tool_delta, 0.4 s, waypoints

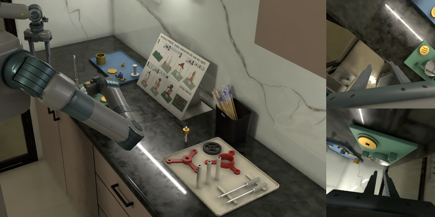R -350 1043 1929, -49 36 79, -81 14 -57, 25. L -616 1001 2103, 0 100 0, 99 0 -16, 67. Base. Camera 1140, 1 52 85, 100 -1 0

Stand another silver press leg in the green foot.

R559459336498527463500 L500500500 B500500500
